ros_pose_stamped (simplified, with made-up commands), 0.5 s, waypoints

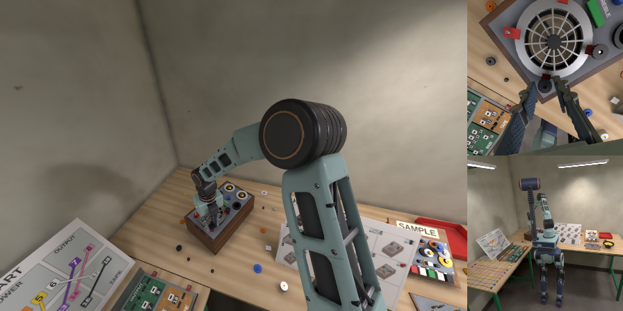R 343 359 956, 0 0 -100, 77 -64 0, 33. Base. Head 17 35. Camera 4 160 1575, 79 23 -57, 29 -96 0
pose: {position: {x: 0.3429, y: 0.3591, z: 0.9559}, orientation: {x: -0.906, y: -0.422, z: -0.001, w: 0.001}}
gripper: {position: 0.0329}
base: {forward: 0.0000, left: 0.0000, turn_left: 0.000}
head: {pan: 0.289, tilt: 0.603}

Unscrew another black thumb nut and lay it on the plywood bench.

pose: {position: {x: 0.3429, y: 0.3597, z: 0.9554}, orientation: {x: -0.995, y: 0.104, z: -0.001, w: 0.001}}
base: {forward: -0.0002, left: 0.0005, turn_left: 0.000}
